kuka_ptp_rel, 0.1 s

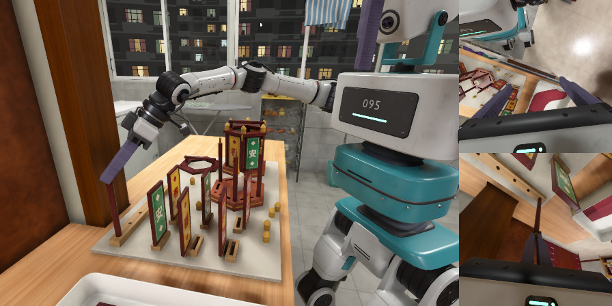R joints 104 12 -111 51 -94 53 -136, 769 -119 201, 64 2 -77, -4 100 0, 6. L joints 160 36 -116 90 -35 110 -129, 330 200 455, 0 0 -100, 0 100 0, 128. Torso joints 366. Base. Camera 645 440 442, -28 -90 -34, -95 30 1

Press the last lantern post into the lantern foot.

R: PTP_REL {A1 0.55, A2 -0.05, A3 0.35, A4 -0.23, A5 0.41, A6 0.65, A7 -0.52}
R: GRIP(0.2)
L: PTP_REL {A1 0.04, A2 0.04, A3 0.01, A4 0.05, A5 0.01, A6 0.00, A7 0.02}
